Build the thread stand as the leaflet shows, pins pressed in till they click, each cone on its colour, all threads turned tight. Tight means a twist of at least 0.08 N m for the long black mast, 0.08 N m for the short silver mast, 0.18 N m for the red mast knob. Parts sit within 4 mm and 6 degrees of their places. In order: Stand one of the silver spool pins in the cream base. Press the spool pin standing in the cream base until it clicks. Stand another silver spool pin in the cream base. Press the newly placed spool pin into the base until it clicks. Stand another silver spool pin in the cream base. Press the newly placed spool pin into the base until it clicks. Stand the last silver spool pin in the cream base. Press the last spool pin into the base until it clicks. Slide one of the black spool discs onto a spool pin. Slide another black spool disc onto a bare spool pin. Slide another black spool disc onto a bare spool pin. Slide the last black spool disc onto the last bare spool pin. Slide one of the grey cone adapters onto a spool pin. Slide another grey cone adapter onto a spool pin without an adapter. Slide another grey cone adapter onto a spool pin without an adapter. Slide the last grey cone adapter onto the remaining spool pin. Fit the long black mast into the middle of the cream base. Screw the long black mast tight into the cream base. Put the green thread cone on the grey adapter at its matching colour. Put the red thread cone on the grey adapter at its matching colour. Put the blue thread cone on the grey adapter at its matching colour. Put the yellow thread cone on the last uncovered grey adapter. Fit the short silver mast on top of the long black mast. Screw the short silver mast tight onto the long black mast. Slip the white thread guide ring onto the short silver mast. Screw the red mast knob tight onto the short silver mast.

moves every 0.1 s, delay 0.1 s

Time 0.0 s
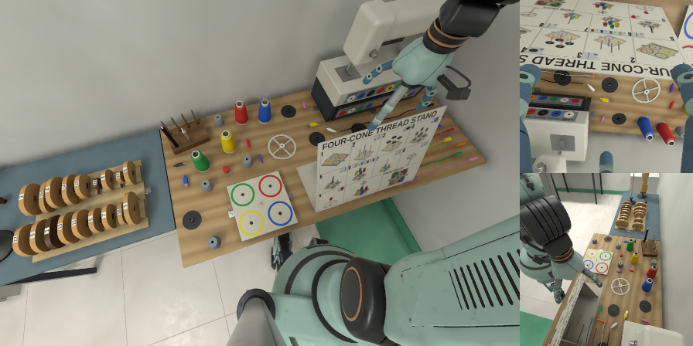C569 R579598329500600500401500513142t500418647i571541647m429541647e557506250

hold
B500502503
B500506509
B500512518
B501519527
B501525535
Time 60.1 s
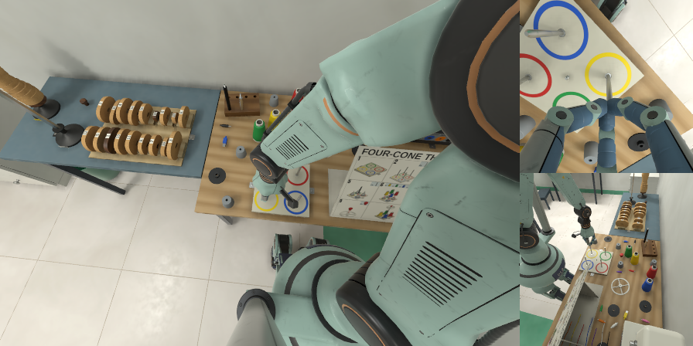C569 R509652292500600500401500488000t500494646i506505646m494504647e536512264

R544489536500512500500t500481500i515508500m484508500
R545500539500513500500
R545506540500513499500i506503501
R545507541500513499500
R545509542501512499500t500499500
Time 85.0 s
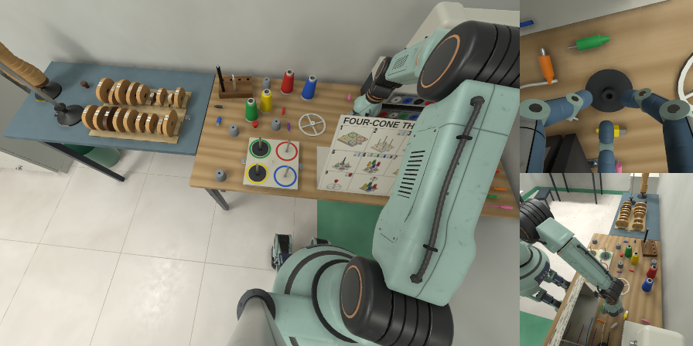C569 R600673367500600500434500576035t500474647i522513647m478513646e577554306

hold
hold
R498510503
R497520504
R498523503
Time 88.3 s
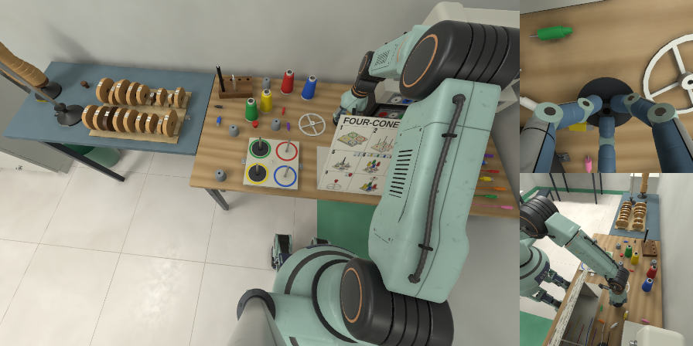C569 R583670374500600500426500568013t500486646i512507646m486509646e568553308

R447481505500490500500
R447481498500490500500
R447480491500490501500
R450480483500490501500
R455480475500490500500i483494491m516490491
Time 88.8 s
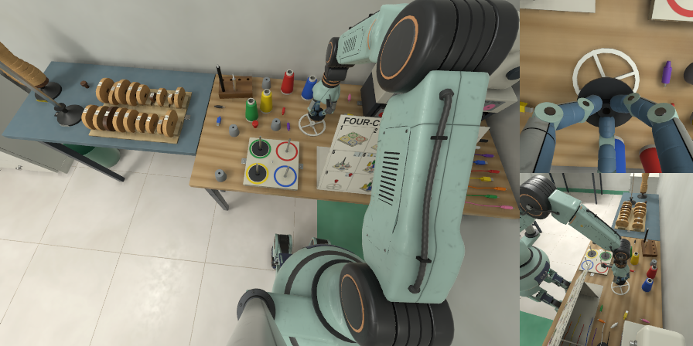C569 R557660373500600500416500554013t500486646i512507646m486509646e557546305

R458481469499491500500
R461482462499491500500
R467485459499490501500
R472488456499490501500
R477491458499492500500
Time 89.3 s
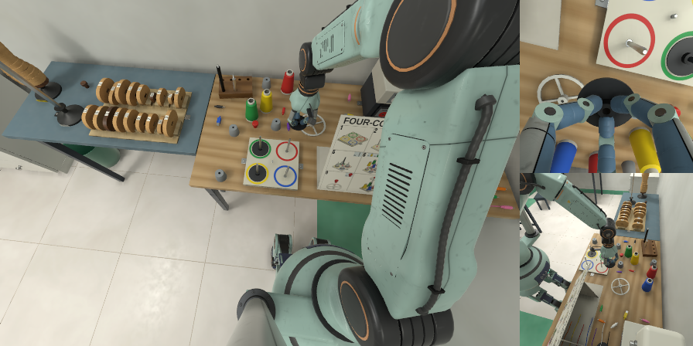C569 R536651355500600500408500538013t500486646i511507646m486508646e546531293

R484494466500494500500
R490497476500496500500
R495500487499498501500
hold
hold
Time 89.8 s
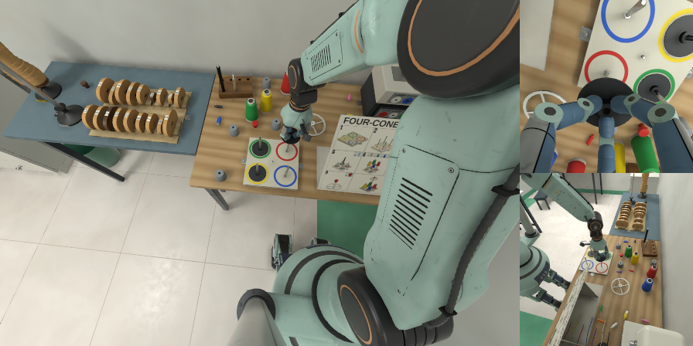C569 R529649341500600500405500530013t500486646i511507646m486508646e544523284

hold
R501504500
R501509499
R501513499
R500516500i484494491m517491490
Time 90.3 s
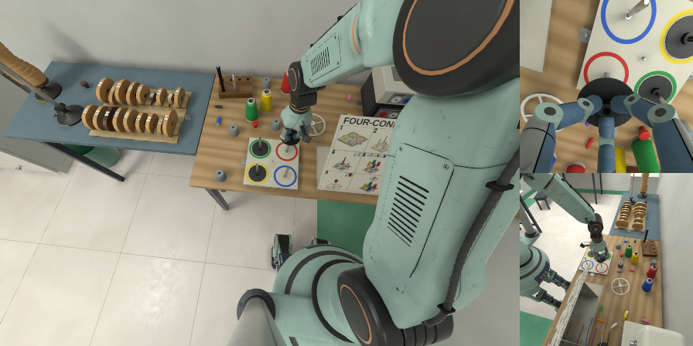C569 R530652341500600500405500530013t500486646i511507646m486508646e543524285

R500523500
R500529500
R500534500
R500535500
R500532500
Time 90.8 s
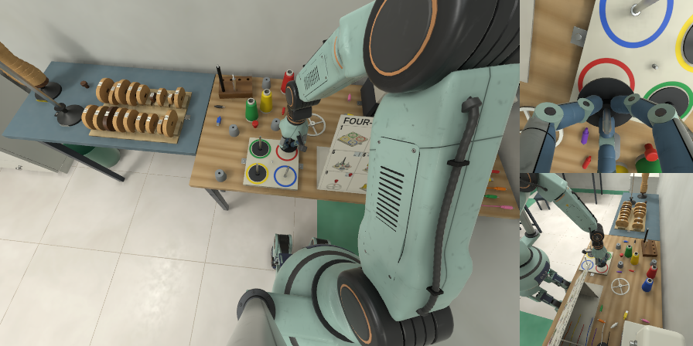C569 R530667341500600500405500530013t500486646i511508646m486509646e542531292

R500526500
R500519499
R500512499
R500505500i484495492m518491490
hold
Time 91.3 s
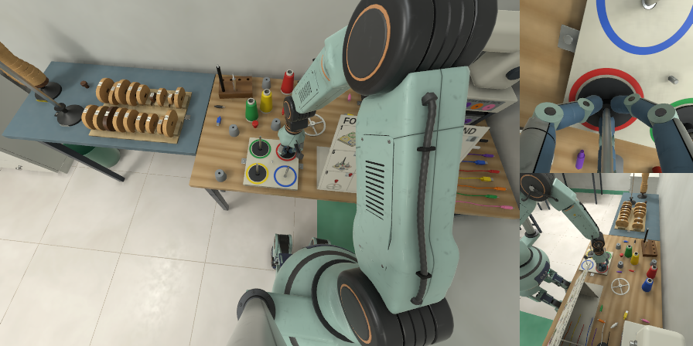C569 R530677341500600500405500530013t500486646i512508646m486509646e541539299

hold
R500501500t500506497i491497496m509495495
Rt500499500i499500500m500499500
Rt500498500i502501500m498501500
Rt500496500i503502500m497502500
Rt500494500i506503500m495503500
Rt500493500i507503500m494503500
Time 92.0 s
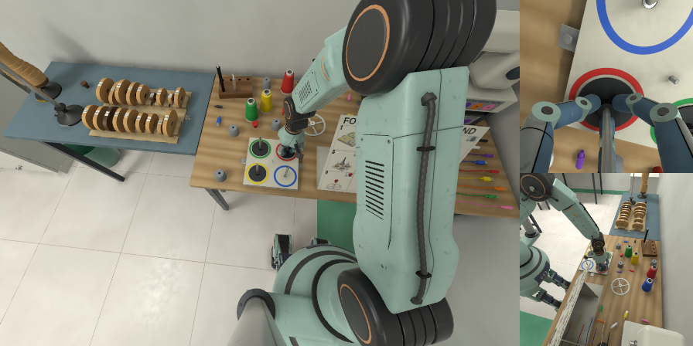C569 R530678341500600500405500530020t500483646i514509646m484510646e541539300

Rt500493500i507503500m494502500
Rt500494501m495502501
Ri504502501
Rt500501500i499499500m501499500
Rt500507498i491495497m508495497
Rt500512495i485491493m514492493
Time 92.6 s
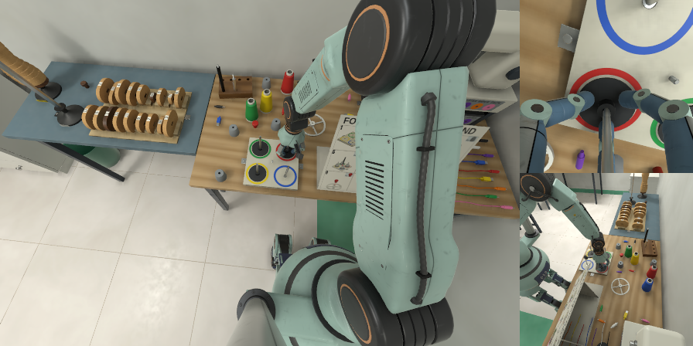C569 R530677341500600500405500530032t500476646i521512646m479512646e541539300

Rt500512495i485491492m515492493
R500492500t500495502i505503503m496503503
R500478500t500492504i508505504m494504504
R500462500t500491504i509506505m493504504
R500449500t500497502i504503502m497502502
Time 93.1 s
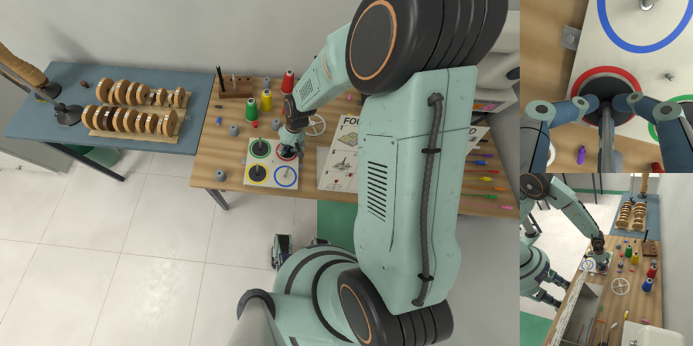C569 R530673341500600500405500530023t500480645i516509645m483510646e541536297

R502442501500501500500t500496500i504503500m496502500
R507440504499503499500t500498499i502501499
R515442509499506499500m498501499
R523447514500509500500
R531451518500510500500
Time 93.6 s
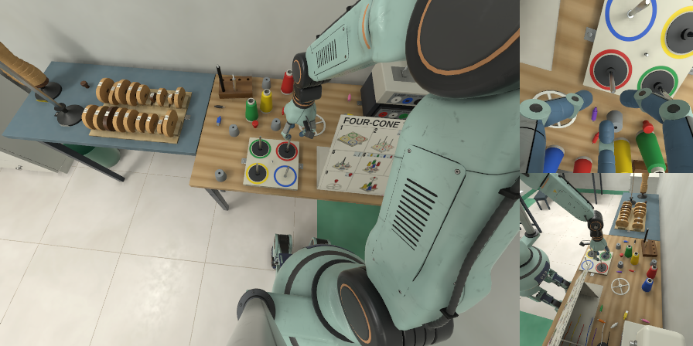C569 R533644343501600500406500535036t500474647i522513647m478513647e546521282

R536455520499511500500
R541465521499511500500
R548478522500511500500
R553492522500511499500
R556502521500511499500
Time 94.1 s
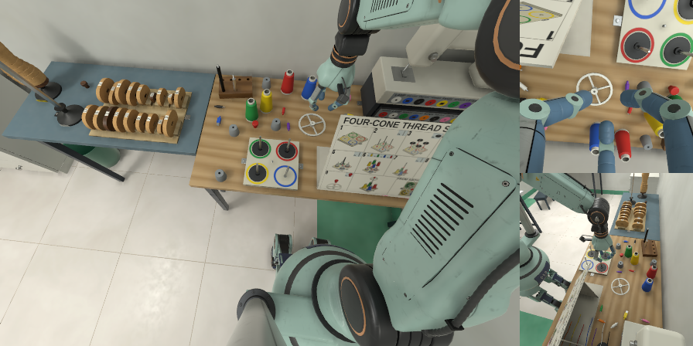C569 R557622354500600500416500555036t500474646i523513647m478513646e556519279

R557508518500510500500
R559512515500511500500
R558514512501511499500
R559514510501511499500
R558514508500511499500
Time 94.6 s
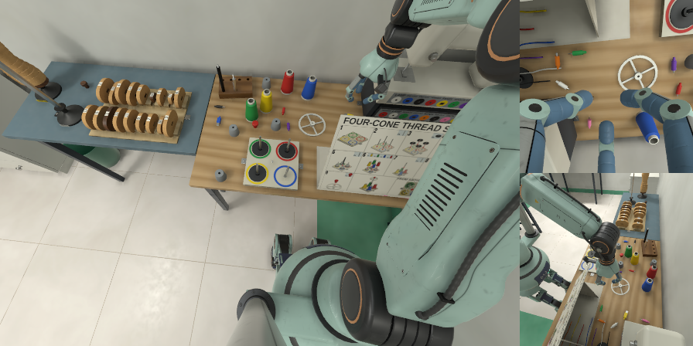C569 R585627361499600499428500569036t500474646i523513647m478513646e566526286

R559515505500511499500
R559515502501511499500
R558514500501510499500
R558515497500510499500
R557517495500511499500
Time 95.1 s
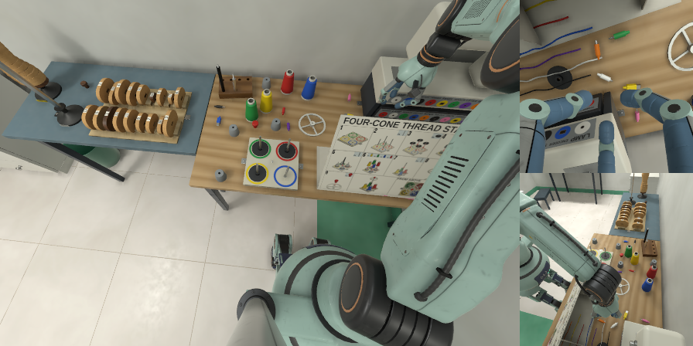C569 R617634363500600500443500582036t500474646i523513647m478513646e581537292

R555520493500511499500
R551524492501510500500
R540526492501508500500
R527524494500506499500
R513516497500503499500
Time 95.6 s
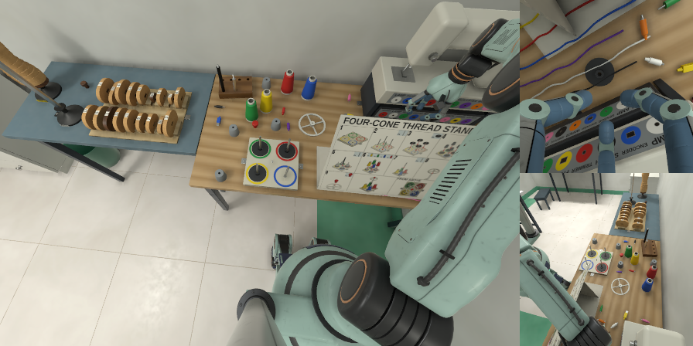C569 R646647358499600500460500592036t500474646i523513647m478513646e598553295

R504508499
hold
hold
hold
R500513501
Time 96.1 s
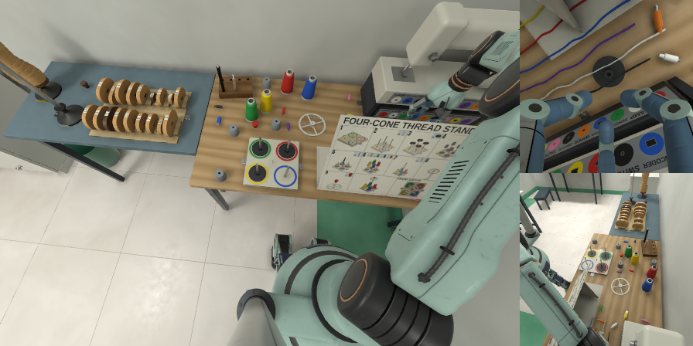C569 R648650358500600500462500592036t500474646i523513647m478513646e599554295

R499527502
R499539503
R499544503
R499546502
R499544501
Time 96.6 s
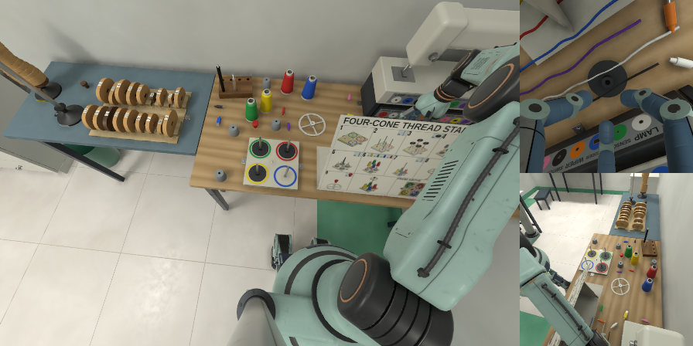C569 R648665359500600500462500592036t500474646i523513647m478513646e601562299

R500536500
R500527499
R500514500
hold
hold
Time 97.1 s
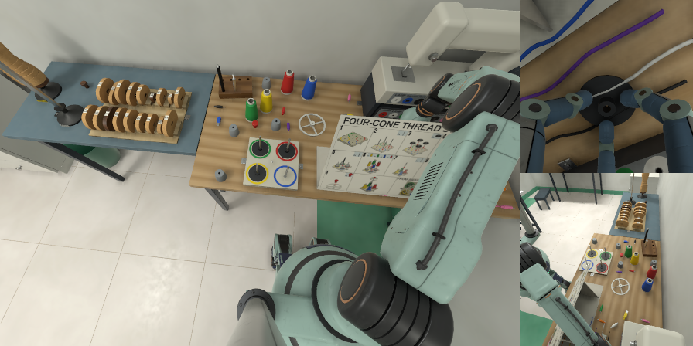C569 R648682359500600500462500592036t500474646i523512646m478513646e603573301

Rt500505500i496498500m504498500
hold
Ri496498500
Rt500505500i496498500m504498500
Ri496498500
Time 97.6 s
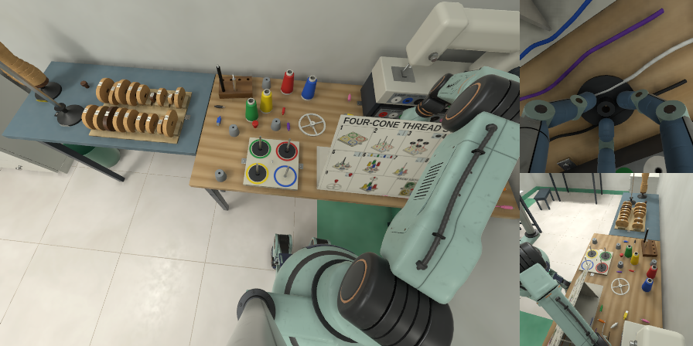C569 R648682359500600500462500592027t500479646i519511646m481511646e603573301

Rt500504500i496498500m504498500
Rt500504500i496498500m504498500
Rt500504500i496498500m503498500
Rt500504500i496498500m504498500
Rt500502499i498498499m502499499
Rt500506496i492495495m508495495
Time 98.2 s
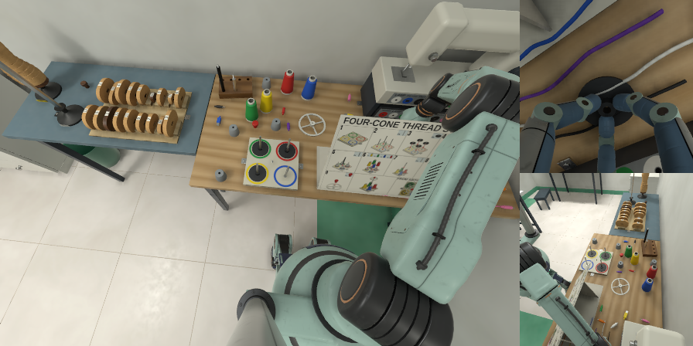C569 R648682359500600500462500592016t500485647i514509647m486509647e603573302

Rt500511494i486491491m514492491
Rt500512494i485491491m516491491
Rm515491492
hold
Ri485493492
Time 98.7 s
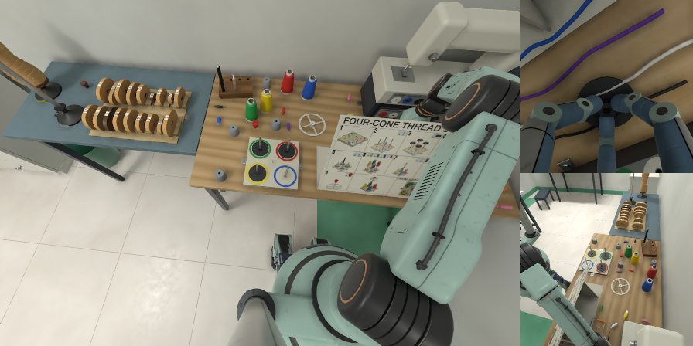C569 R648682359500600500462500592014t500486646i513507646m487508646e603573301

hold
R499499500
R493495501
R484490502
R473484503
R464481504
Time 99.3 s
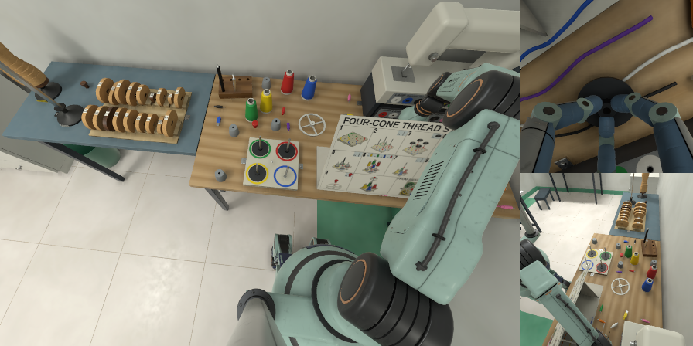C569 R644680360500600500462500592013t500486646i513507646m487508646e601570302

R456478505
R450477505
R447475505
R447475506
R447477507
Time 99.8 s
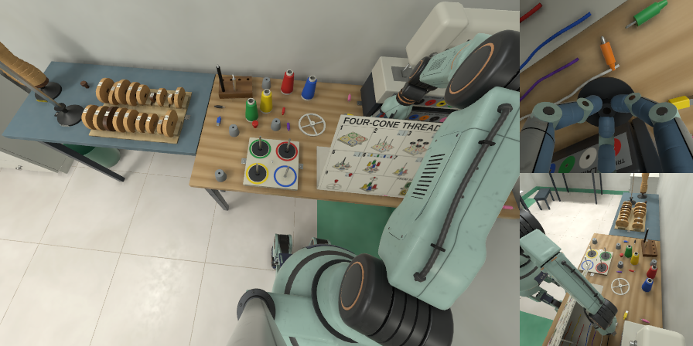C569 R620668363501600500462500592013t500486646i513507646m487508646e587553302

R447479509
R446481511500498500500
R446483512500495500500
R445484513499492501500
R446485513499490501500
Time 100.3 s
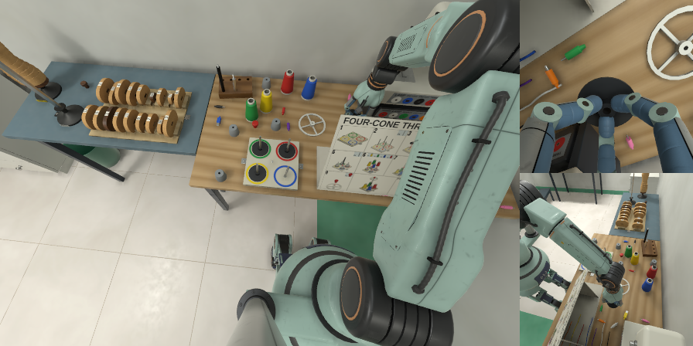C569 R591657368501600500459500591013t500486646i513507646m487508646e571543301

R445485513500486501500i485494492m515490491
R445485511500484500500
R444485503500482500500
R445486494500481501500
R450489480500481501500
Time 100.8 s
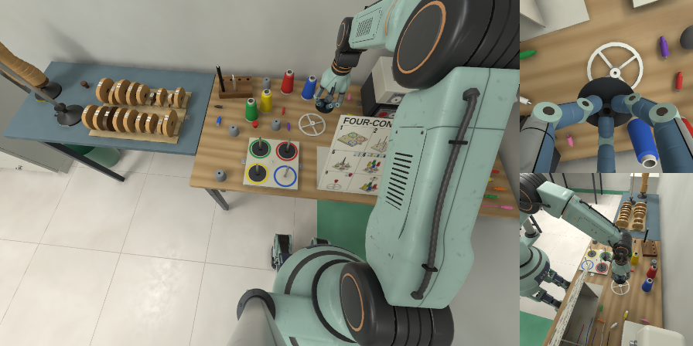C569 R558648373501600500433501575013t500486646i512507645m486508646e554538300

R455491468500480501500
R463494457500480501500
R472497451500481500500
R479500446499482500500
R483501444499483500500
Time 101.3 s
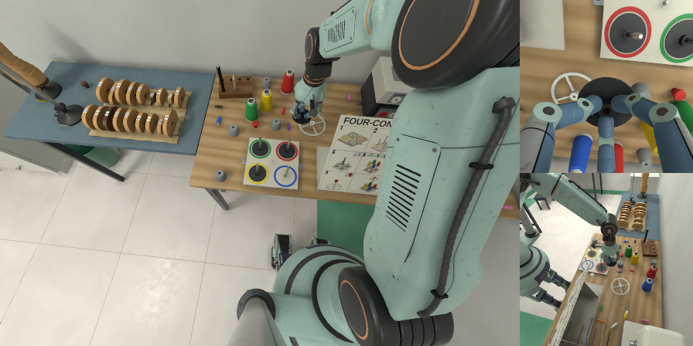C569 R538645353501600501411500546013t500486646i512508645m486508646e546525286

R484501444499485501500
R484502444499487501500
R486505446499490500500
R487508450499493500500
R490509462499496500500
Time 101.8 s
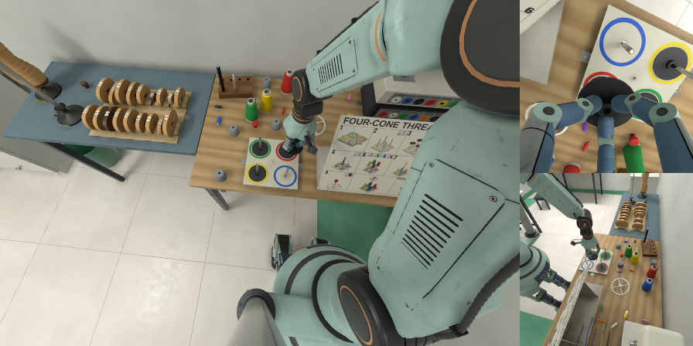C569 R529647324500600500403500523013t500486646i512508645m486508646e544515272

R493508474i486493493m516491491
R497505487
hold
R500500500
hold
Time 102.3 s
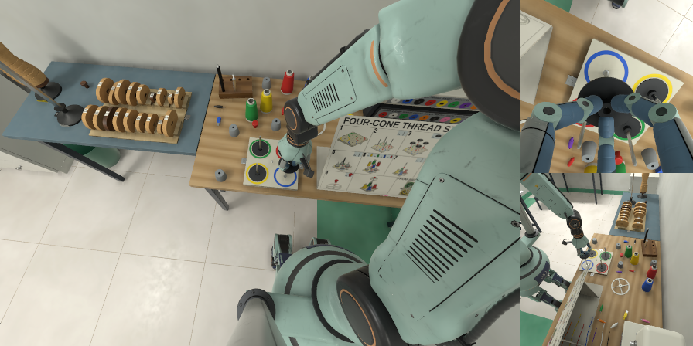C569 R526649314500600500402500521013t500486646i512507646m486508646e543514270

hold
R501504500
R502508499
R502512499
R501516500
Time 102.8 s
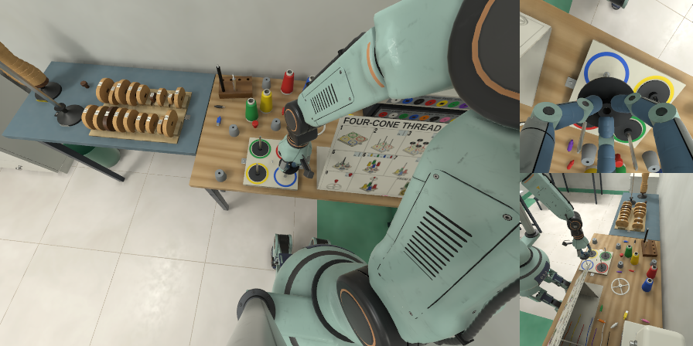C569 R526652314500600499402500521013t500486646i512507646m486508646e543515271

R500522500
R499528500
R500534500
R500536500
R500532500
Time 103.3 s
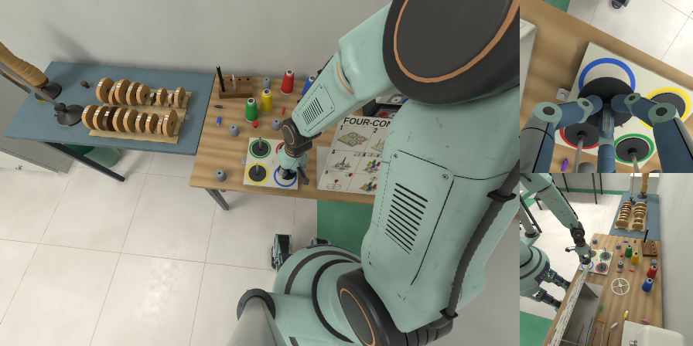C569 R527667314500600499402501521013t500486646i512507646m486508646e540522282

R500527500
R500519500
R500511500
R500505499
hold
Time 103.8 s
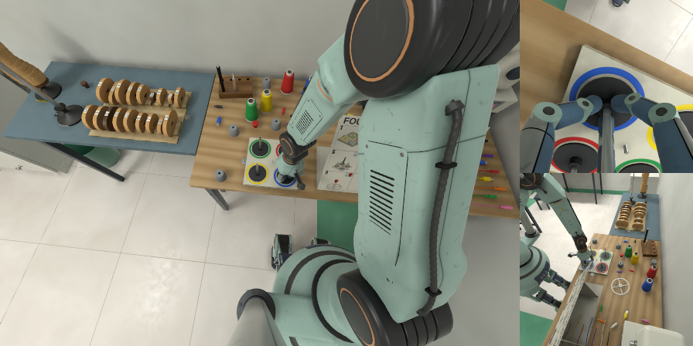C569 R526678314500600499402500521013t500486646i513507646m486508646e537531292

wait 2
Rt500505498i493497497m509495496
Rt500501500i499500500m501500500
Rt500498500i502501500m498501500
Rt500496500i503502500m496502500
Rt500496500i504502500m496502500
Rt500497500i503502500
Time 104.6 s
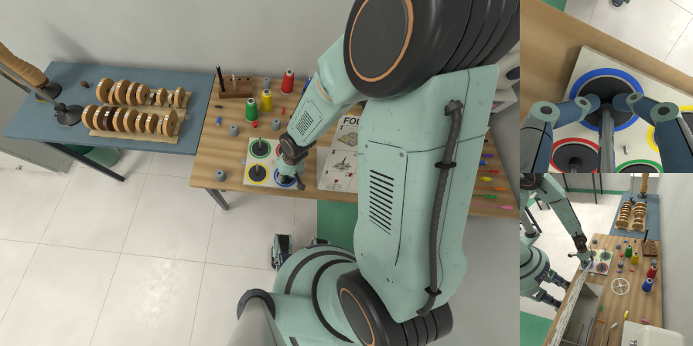C569 R526678314500600500402500521019t500483646i515508646m484509646e537532292

Rt500497500
Ri502501500m498501500
Rt500499500i501501500
Rm498501500
hold
Rt500501500
Rm500500501
R500493501m501500500
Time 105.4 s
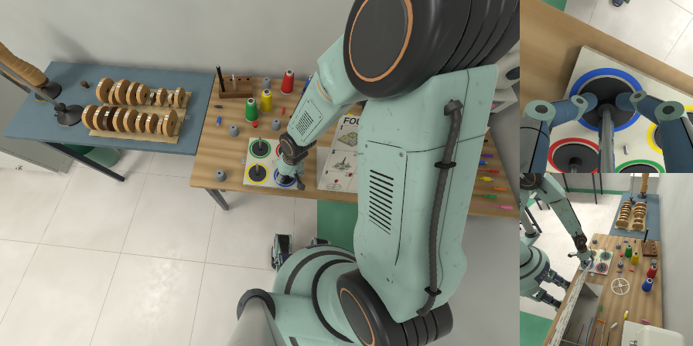C569 R526678314500600500402500521025t500480646i517510646m481511646e537532292

R500481501
R500466500t500499500i501500500m501500500
R500453499t500498500
R499448504t500486501i511506501m490506501
R498450512500502500500t500485501i512507501m488507501
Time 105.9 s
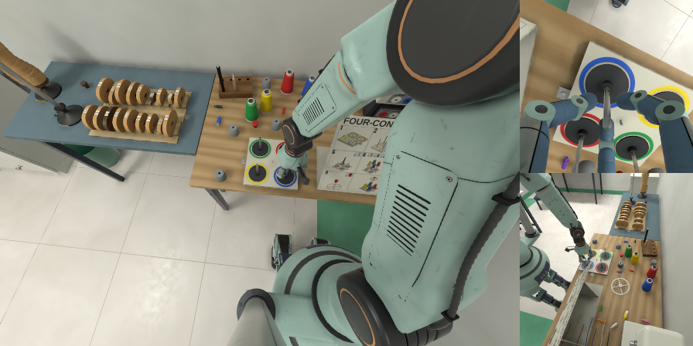C569 R526658314500600500402500521030t500477646i520511646m480512646e542518277

R497462527500505500500
R495480543500507500500
R494496554499508500500
R494505558500509500500
R494509557500509500500
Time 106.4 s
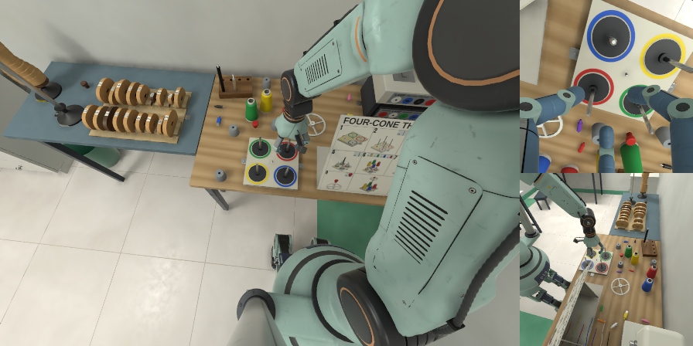C569 R524648337500600499406500533054t500465647i530517647m470518647e542521281

R494510556501509500500
R493512555501509500500
R493514555501509500500
R495521550501508500500
R496530540501508500500
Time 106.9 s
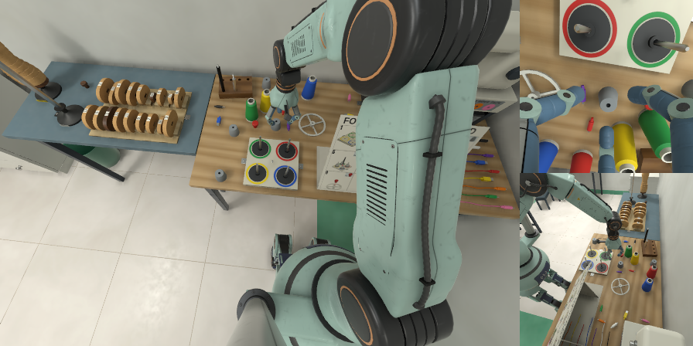C569 R521654364500600499412501547054t500465647i530517647m470518647e539536296

R497534527501506500500
R498529513501503500500
R499520504
hold
hold
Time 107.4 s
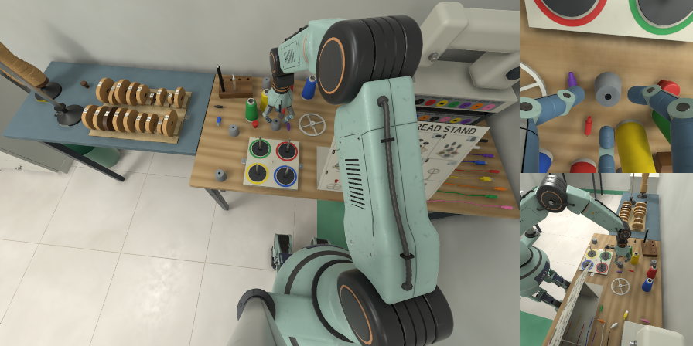C569 R521668374500600499415501553054t500465647i530517647m470518647e537552307

hold
R499513501
R498526502t500501499i499499499m501499499
R498529502t500505499i494497498m506496498
R499523501501500500500t500504500i497498500m503498500
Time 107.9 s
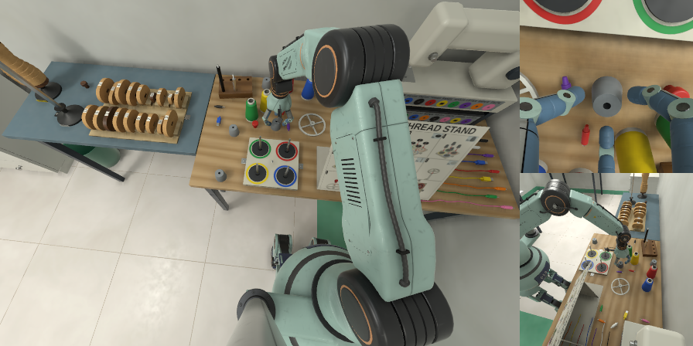C569 R520676374500600499415501553050t500466646i528516646m471517646e536558310

R500514500t500504499i495497499m505497499
Rt500499500i501500500m499500500
Rt500500501i501500500m499500500
Rt500503501i497498501m503498501
Ri497499501m503499501
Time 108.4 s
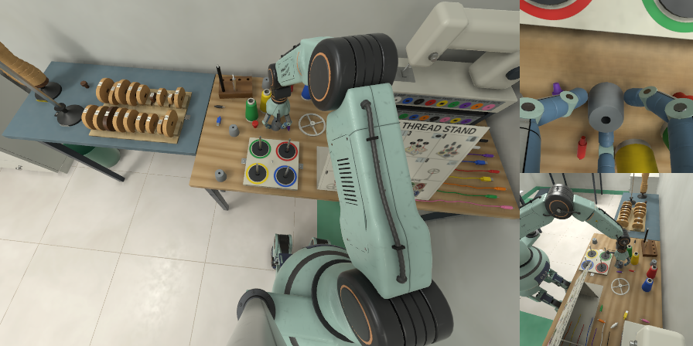C569 R520680375500600500415500553045t500469647i526515646m473515646e536560311

Rt500506499i496498500m504498500
Rt500506500i495498500m505498500
Ri496497500m505497500
Rt500501500i499499500m501499500
Rt500504498i494496497m506496497
Rt500509496i489493494m511493494
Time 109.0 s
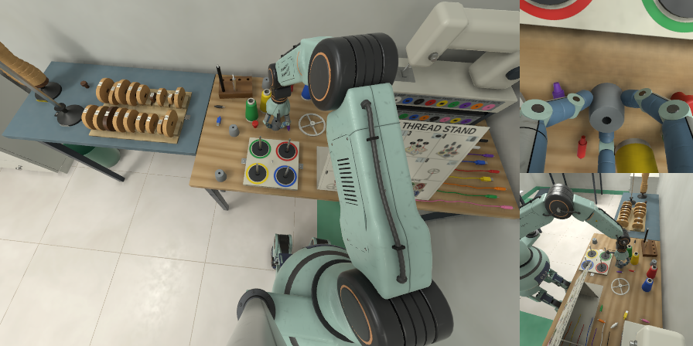C569 R520680375500600500415500553036t500475647i522513647m478513647e536560311

Rt500511495i486492493m514492493
hold
hold
R500486497
R498472492500498500500
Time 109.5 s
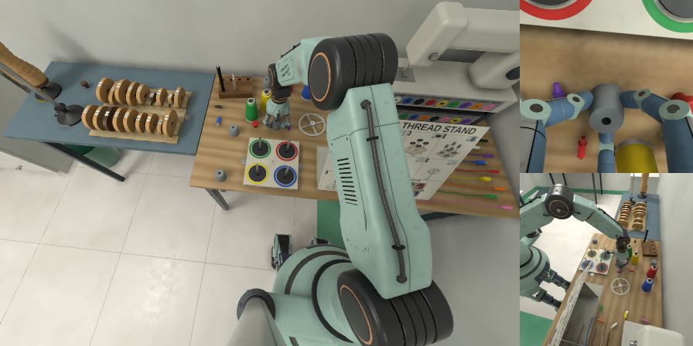C569 R520680375500600500415500553033t500476646i521513646m479512646e536560311

R495462479500495500500
R493461465500493500500
R494461456500492500500
R496464452499491500500
R499469450499491500500
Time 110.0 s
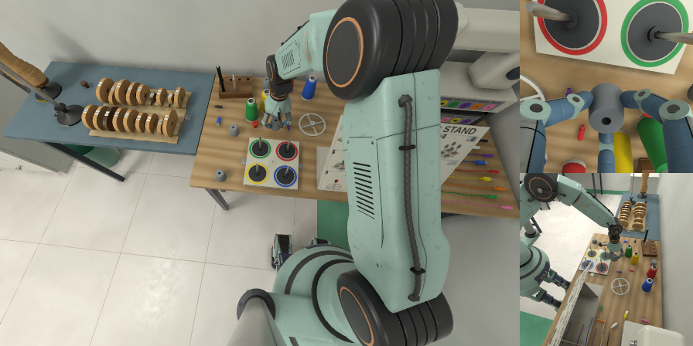C569 R517661361500600501411500545033t500476646i521513646m479512646e536540299

R502473446499491500500
R507481445499491500500
R512486443499491500500
R517490445499492500500
R518493451499493500500
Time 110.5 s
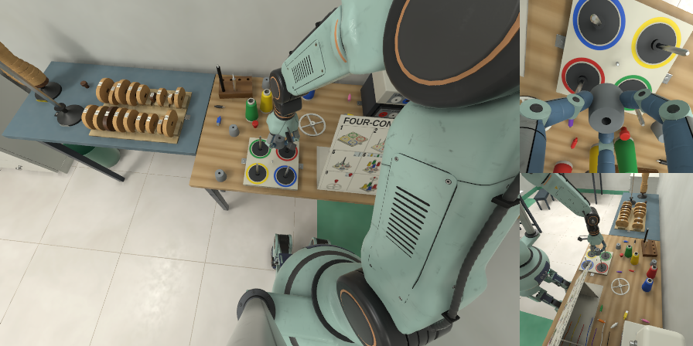C569 R520648329500600501404499528033t500476646i521513646m479512646e541517275

R516496461499494500500
R512498473499496499500
R507499486
Ri488492494
R501500501499500500500
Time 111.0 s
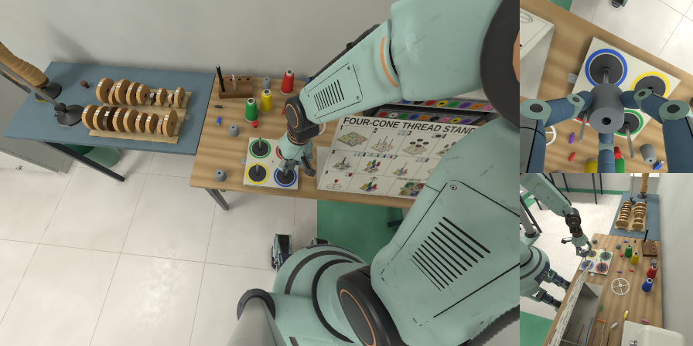C569 R526647314500600501402500521033t500476646i521513646m479512646e544512267

hold
R500500500
R500501500
R500506500
R500511501
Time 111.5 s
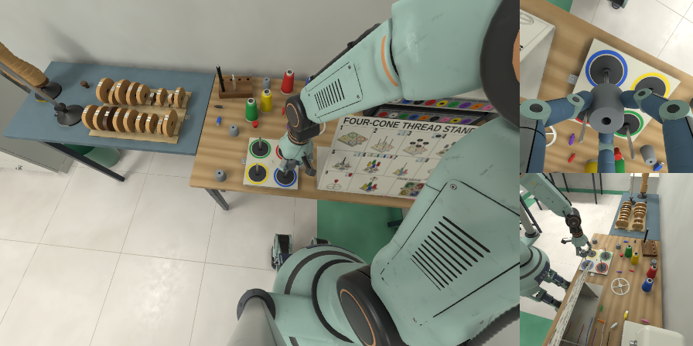C569 R526647314500600500402500521033t500475646i521512646m479512646e544513269

R500514501
R500516501
R501520500
R500524499
R500528499
